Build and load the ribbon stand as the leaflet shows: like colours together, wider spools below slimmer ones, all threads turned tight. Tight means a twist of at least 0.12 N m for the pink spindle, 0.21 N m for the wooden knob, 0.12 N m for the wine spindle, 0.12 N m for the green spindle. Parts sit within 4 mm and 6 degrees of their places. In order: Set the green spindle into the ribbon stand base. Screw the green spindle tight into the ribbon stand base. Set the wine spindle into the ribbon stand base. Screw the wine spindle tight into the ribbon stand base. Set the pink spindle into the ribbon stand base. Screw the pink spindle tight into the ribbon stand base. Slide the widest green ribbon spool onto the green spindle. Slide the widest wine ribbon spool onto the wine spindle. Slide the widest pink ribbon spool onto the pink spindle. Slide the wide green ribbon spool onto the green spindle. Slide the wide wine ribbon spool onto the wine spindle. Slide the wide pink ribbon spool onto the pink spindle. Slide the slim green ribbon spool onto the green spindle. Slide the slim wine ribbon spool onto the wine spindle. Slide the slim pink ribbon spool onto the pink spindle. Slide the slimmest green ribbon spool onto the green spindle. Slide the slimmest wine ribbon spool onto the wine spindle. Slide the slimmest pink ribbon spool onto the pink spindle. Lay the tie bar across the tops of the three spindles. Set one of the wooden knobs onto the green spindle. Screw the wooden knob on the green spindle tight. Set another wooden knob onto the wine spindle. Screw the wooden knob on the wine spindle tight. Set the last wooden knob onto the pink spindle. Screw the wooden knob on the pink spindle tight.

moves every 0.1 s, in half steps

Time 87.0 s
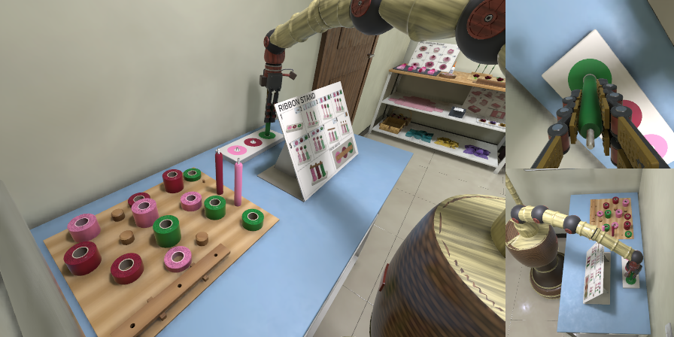C534 R521593492500600500511500401019e566495400

R500494496500628500500
R500494496500628500500
R500494496500626500500
R500492496500626500500
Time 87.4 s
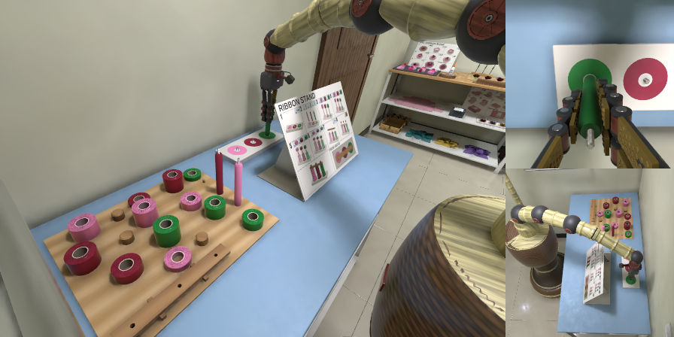C534 R521593492500600500429500429019e566495400

R500492496500626500500
R500492496500628500500
R500492496500628500500
R500494496500628500500
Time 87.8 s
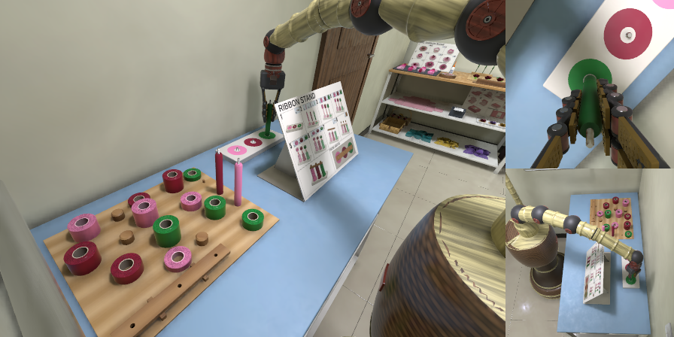C534 R521593492500600500400500510020e565495400

R500494496500628500500
R500494496500628500500
R500494496502628499500
R500494496502630499500
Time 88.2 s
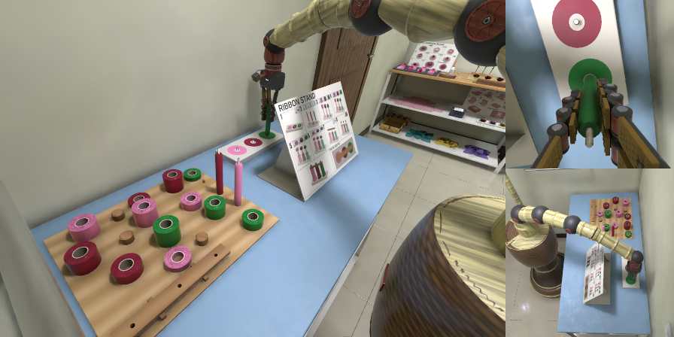C534 R521593492500600500445500584019e565495400

R500496496500628500500
R501496497501628502500
R501496497501628502500
R503496496502630499500
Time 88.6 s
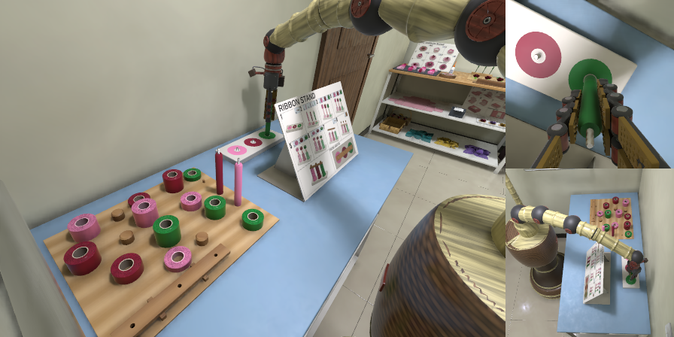C534 R521593492500600500531500595020e565495400

R500496496500620500500
R500496496500578500500
R502496495500534500500
hold
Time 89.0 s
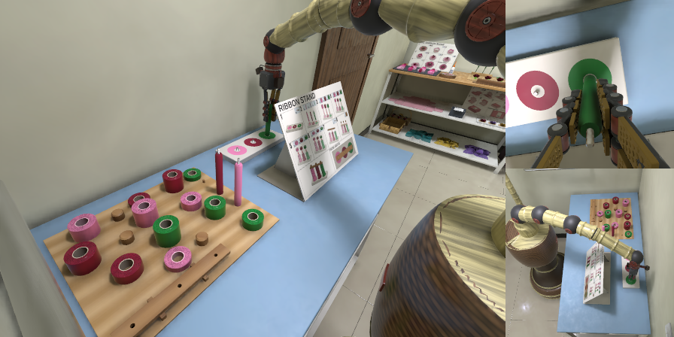C534 R521593492500600500577500563019e565495400

hold
R502496495500500500517
hold
hold
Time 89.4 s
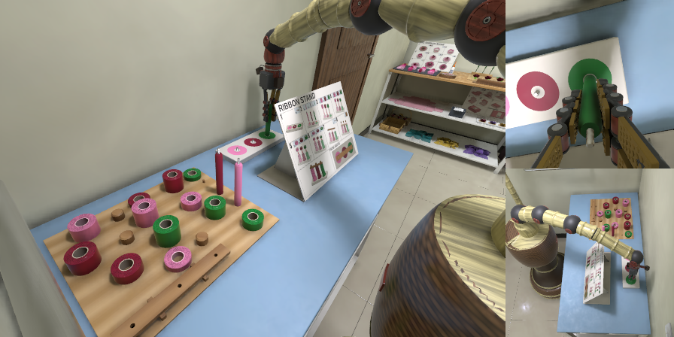C534 R521593492500600500578500563021e565495400

hold
hold
hold
hold
hold
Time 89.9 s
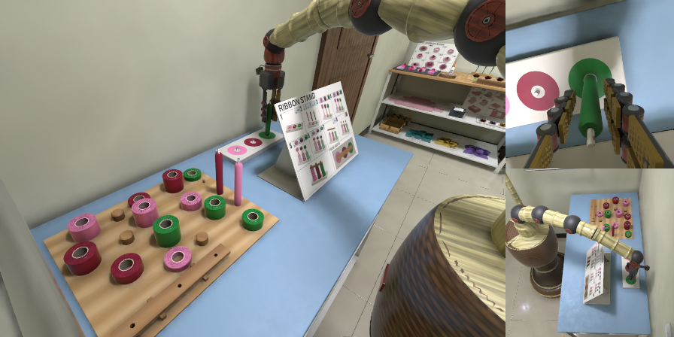C534 R521593492500600500578500563036e565495400

R501474497
R501448497
R501412497501500502503
R501394490500498500500
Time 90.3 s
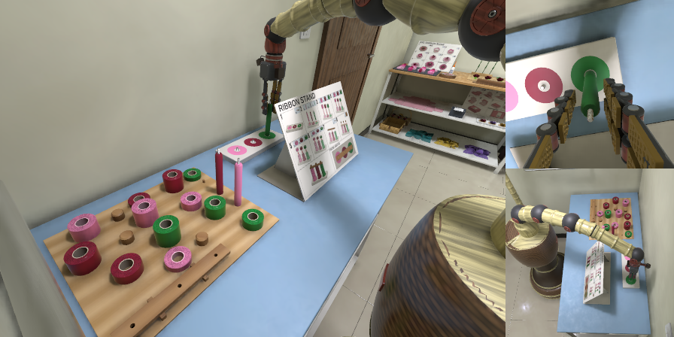C534 R521582492500600500578500563036e566491399

R493390474500484500500
R482406451500466500500
R471432427500440500500
R464452410500418500500
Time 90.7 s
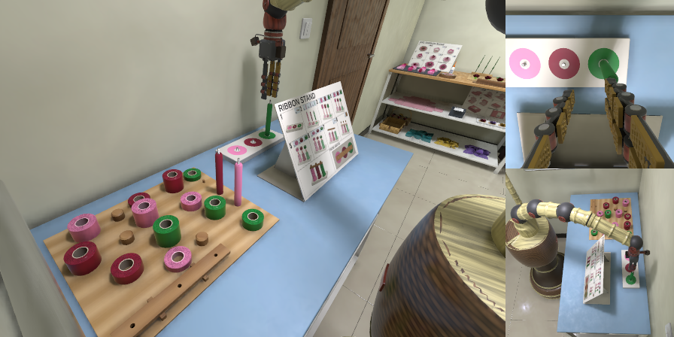C534 R517565481500600500555500583039e566474391

R462474405499404498500
R464484410499398498500
R466494414497396499500
R466496414498396501500
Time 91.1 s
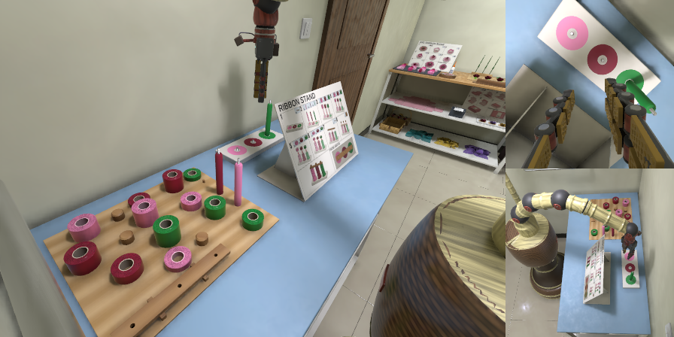C534 R509563463500600500486500599039e564461380

R467500411498398501500
R466500409500398500500
R464504410499398498500
R465506412497396499500
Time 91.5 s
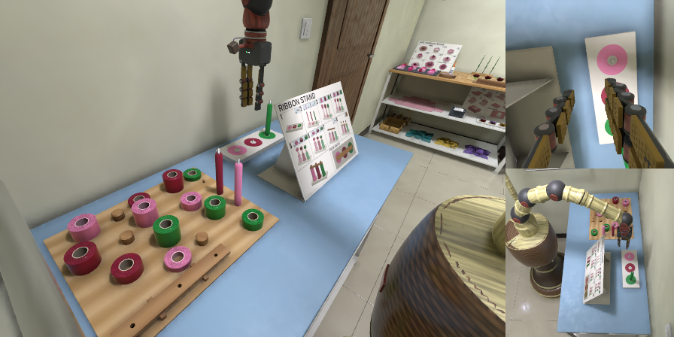C534 R502564446500600501424500565039e561453370

R466506414498396501500
R466506414498398501500
R465504412498398501500
R465506412498398501500
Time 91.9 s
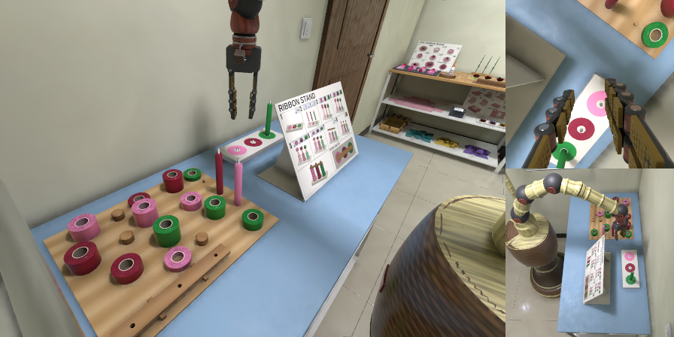C534 R494566428500600500400500497039e559449361

R466506414500396500500
R465506412500398500500
R464506406500406500500
R463506404497418499500
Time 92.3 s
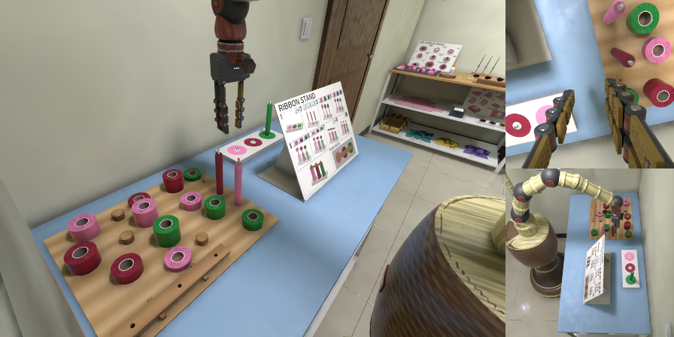C534 R486568410500600501425501434039e556445352

R466504414498440501500
R473504430498464501500
R483502452
R491502471498496501500
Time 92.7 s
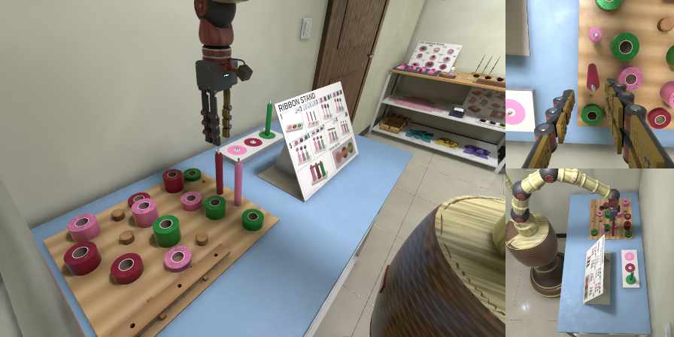C534 R481570397500600501442500419039e554444345

hold
R501496497
hold
R503496501500500500500
hold
R503498501
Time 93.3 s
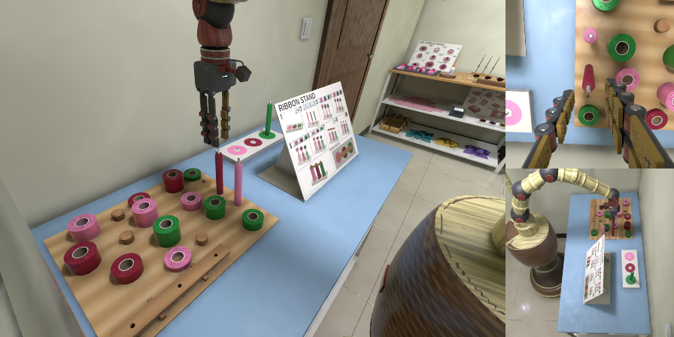C534 R480570396500600500442500418039e553444345

R503508501500502500500
R504522503
R504546503500502500500
R502564504500502500500
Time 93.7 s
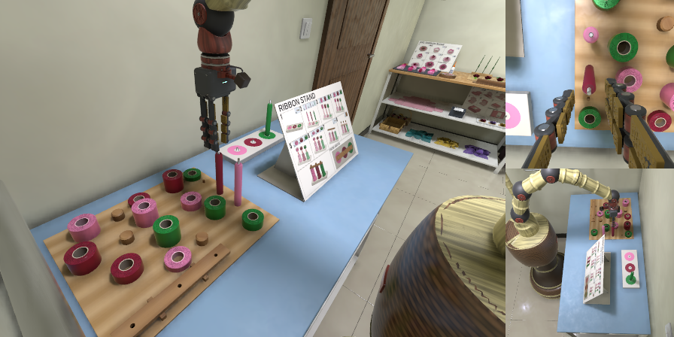C534 R480575396500600500441500419039e551446346

R503576501
R504576500
R504566498
R504554498
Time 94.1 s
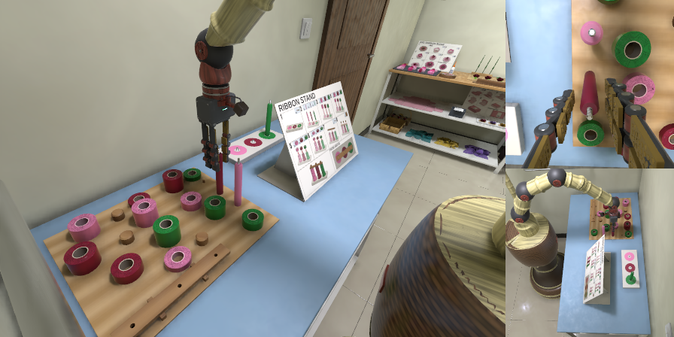C534 R480591396501600500441500419039e546454350

R502536499
R504524500501500502472
R503510501
R503504501
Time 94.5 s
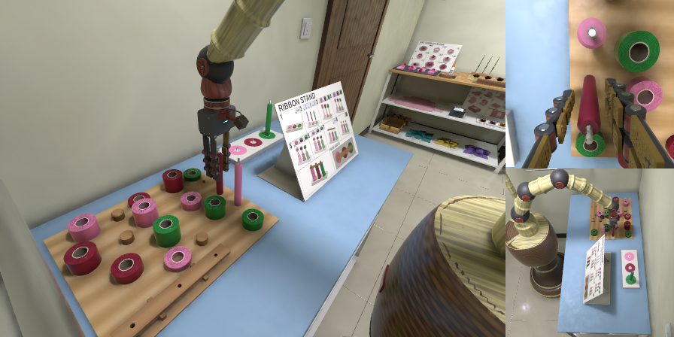C534 R480597396500600500441500419039e545457351

Re499524503
hold
hold
hold
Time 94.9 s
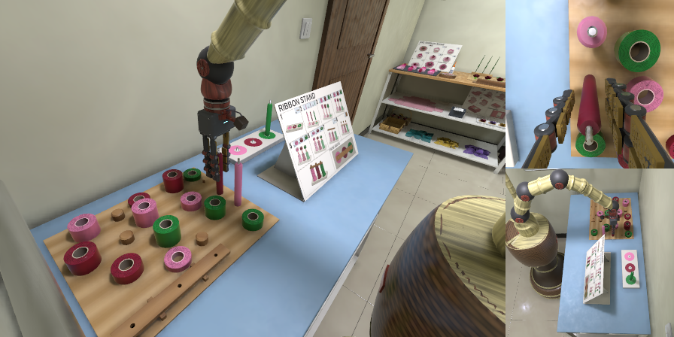C534 R480597396500600500441500419039e545458351

hold
hold
hold
hold
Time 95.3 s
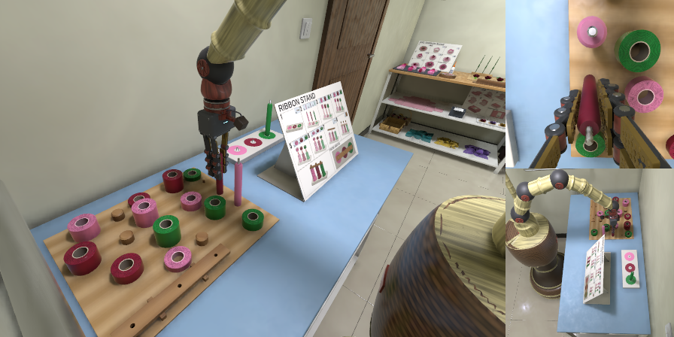C534 R480597396500600500441500419020e545458351

hold
hold
hold
R504498503
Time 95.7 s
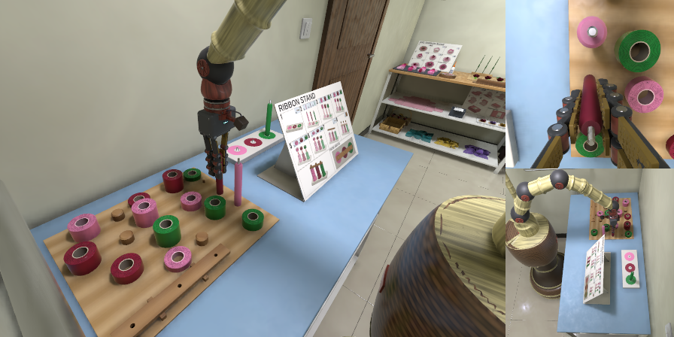C534 R480597396500600500441500419019e545458351

R505498504
hold
hold
hold
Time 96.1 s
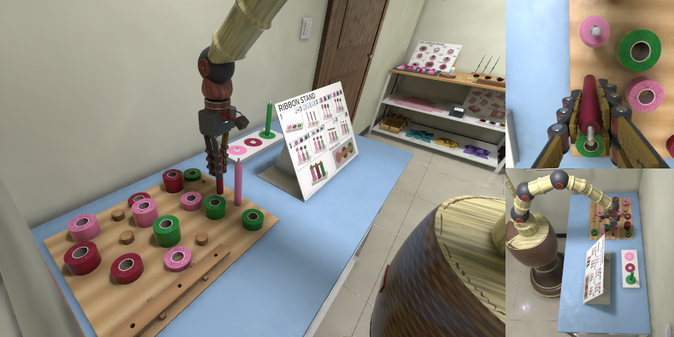C534 R480597397500600500441499419019e545458351

R503480501
R505460504502498499500
R511438524500488500500
R519434547500472500500
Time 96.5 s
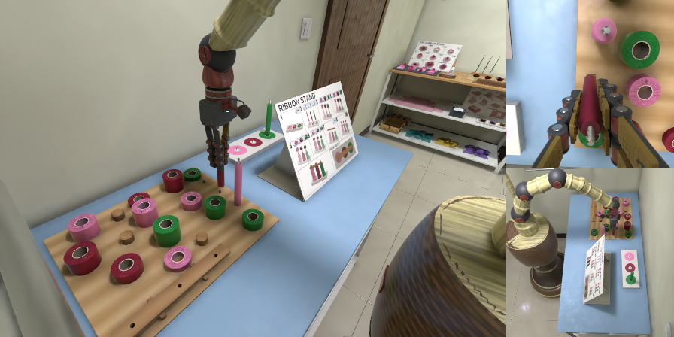C534 R482589400500600500446500416019e547455350

R522448570500446500500
R528468585500422500500
R531486590499408498500
R531492590500404500500
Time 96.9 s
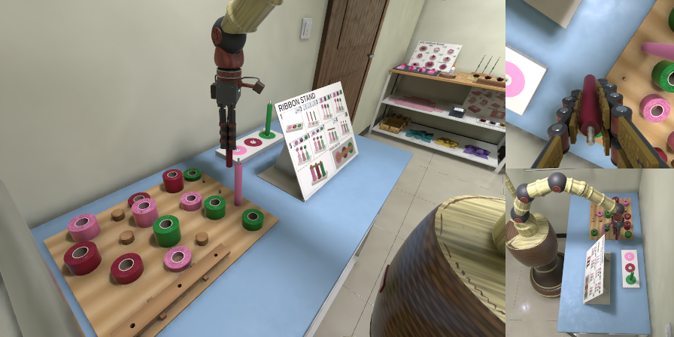C534 R487584417500600499498499400019e551455357

R531498586503404501500
R531500586503404501500
R531500586503402501500
R531502586500402500500
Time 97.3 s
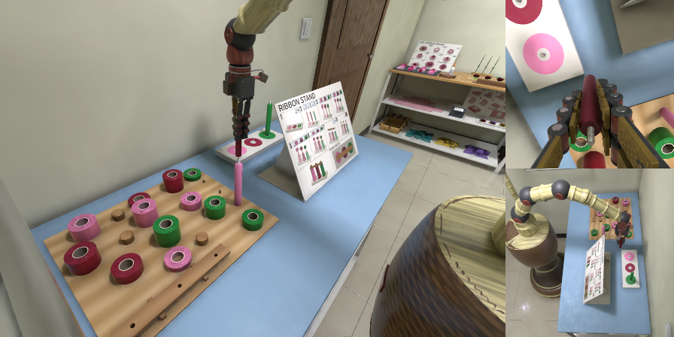C534 R493585435500600499562499421019e553460367

R529500587501402502500
R528502585501404502500
R528502585503404501500
R530500584503404501500
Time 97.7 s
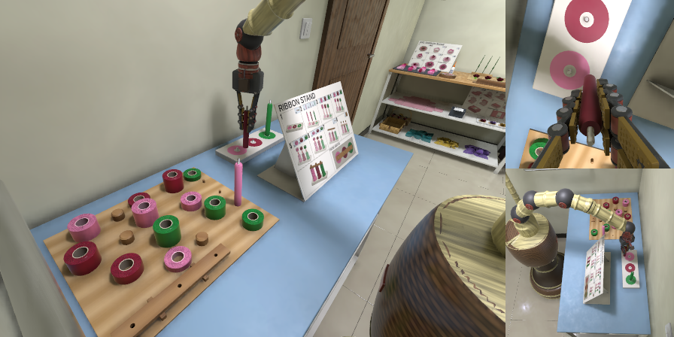C534 R499586453500600499598500478019e555468377

R529500587503410501500
R531502586501420502500
R527502574500444500500
R521500559503466501500
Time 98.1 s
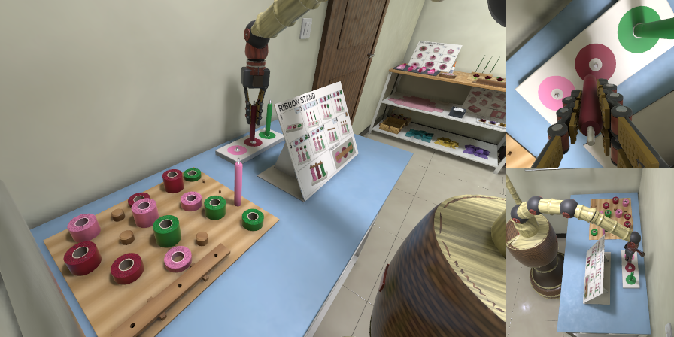C534 R505587470500600499596500526019e558478387

R515496540503484501500
R508494523
R504496507
hold
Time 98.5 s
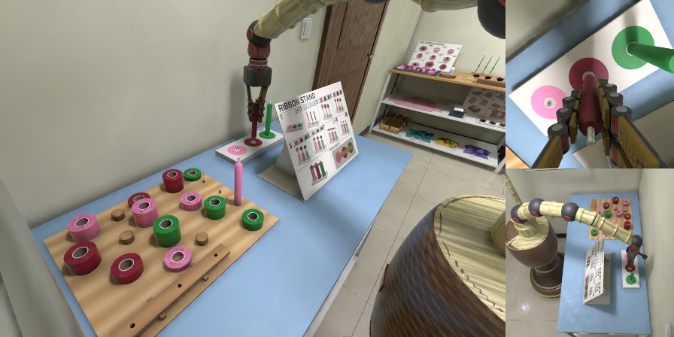C534 R506587474500600500595500531019e559482390

hold
hold
hold
R500496496
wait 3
R502504495
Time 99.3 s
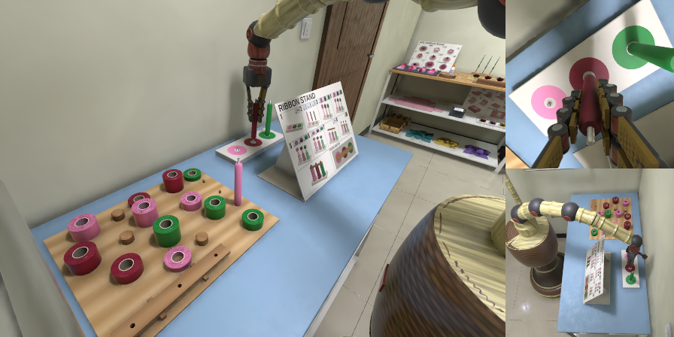C534 R506587474500600500595500531019e559482390

R499512494
R499516494
R500512496
R501508497
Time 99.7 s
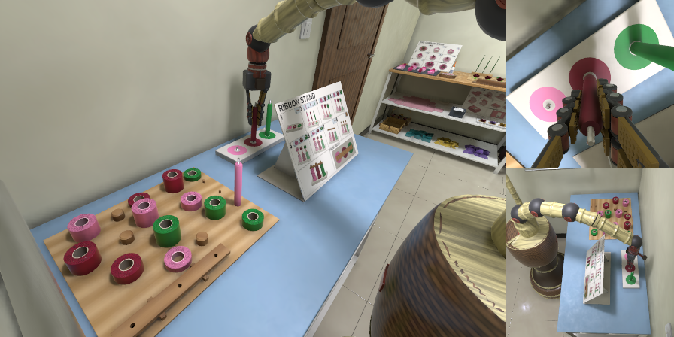C534 R506590474500600500595500531019e558483390

R503506496
hold
R501500497
hold
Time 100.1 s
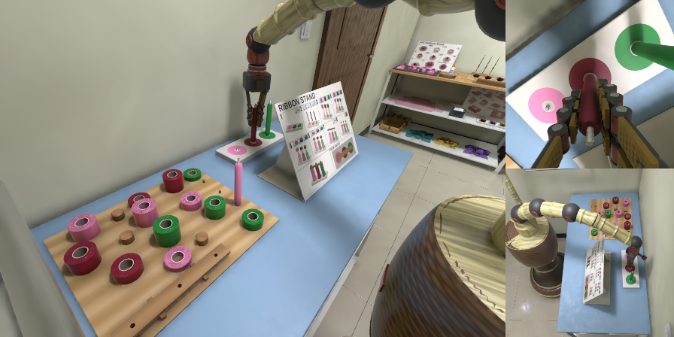C534 R506591474500600500595500531019e558484390

hold
R503500496500550500500
R503500496500600500500
R503500496500624500500
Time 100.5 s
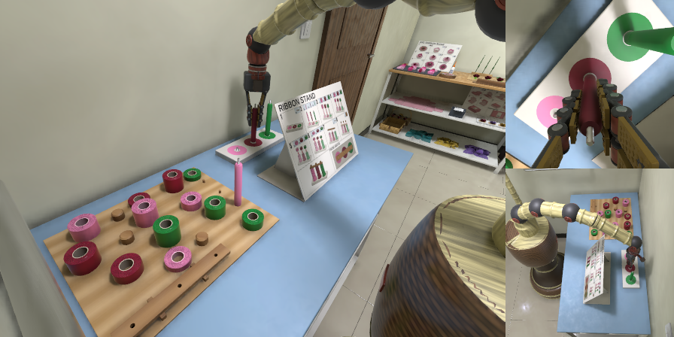C534 R506591474500600500600500498019e558484390

R503500496500626500500
R503500496500628500500
R500500496499628498500
R500500496499628498500
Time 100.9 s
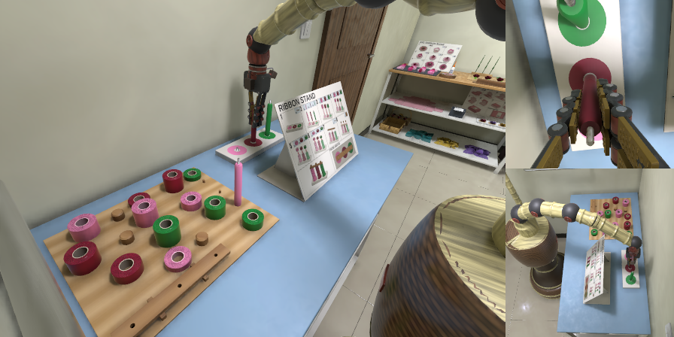C534 R506591474500600500562500421019e558484390

R500500496500628500500
R500498496500628500500
R500498496500628500500
R500498496500628500500
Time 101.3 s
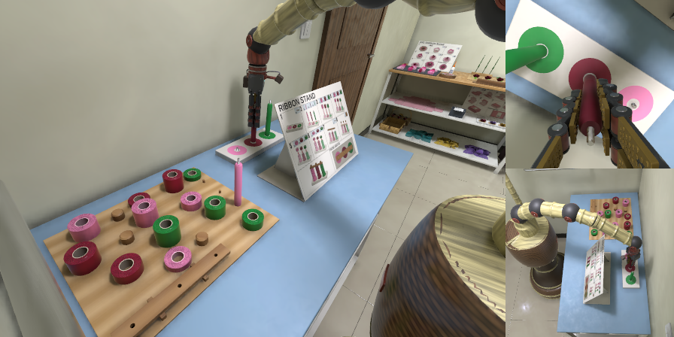C534 R506591474500600500477500403019e558484390

R500498496500628500500
R500498496500628500500
R500498496500628500500
R500498496500628500500
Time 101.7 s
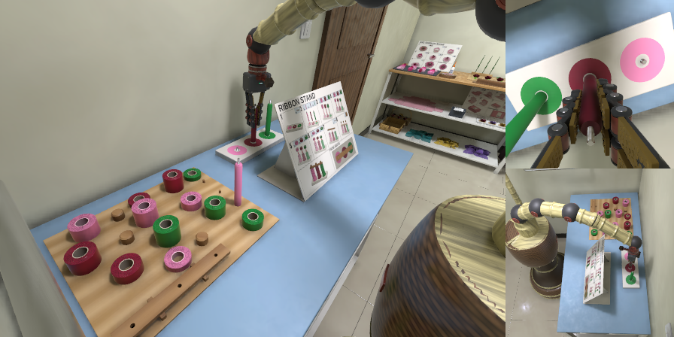C534 R506591474500600500410500457019e558484390

R501498497500628500500
R501498497500626500500
R499498498500626500500
R499498498500628500500
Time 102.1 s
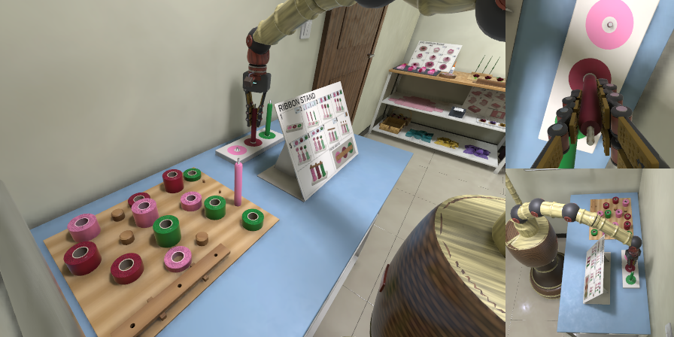C534 R506591474500600500410500543019e558484390

R501498497500628500500
R501498497500628500500
R501498497500628500500
R501498497499628498500
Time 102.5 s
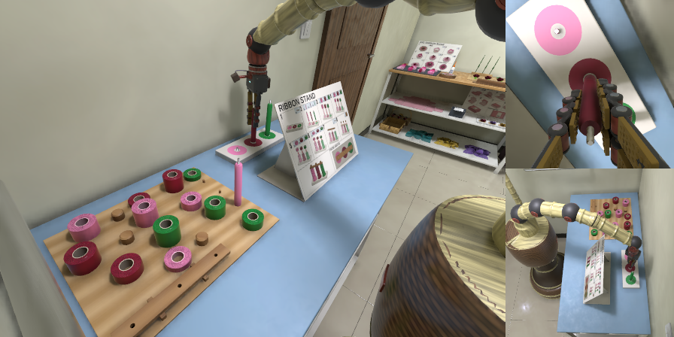C534 R506591474500600500477500597019e558483390

R501498497499628498511
R501498497500628500500
R501498497500620500500
R501498497500578500500
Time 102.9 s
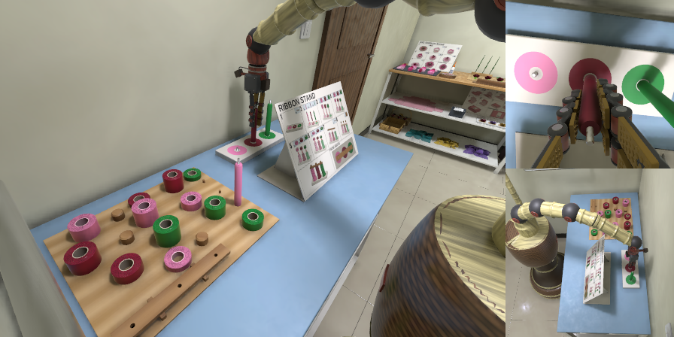C534 R506591474500600500560500580019e558484390

R501498497500532500500
hold
hold
hold
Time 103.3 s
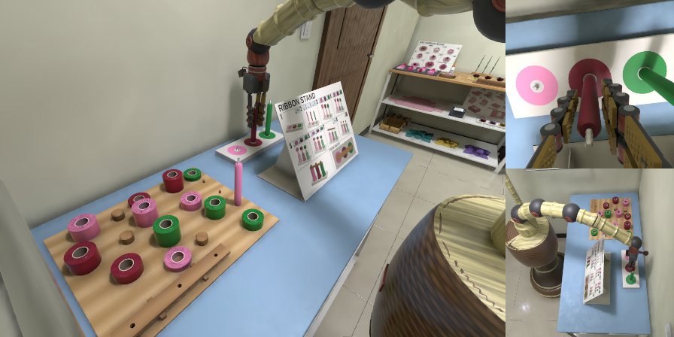C534 R506592474500600500571500571030e558484390

hold
hold
R501496497500450500500
R501494497500402500500
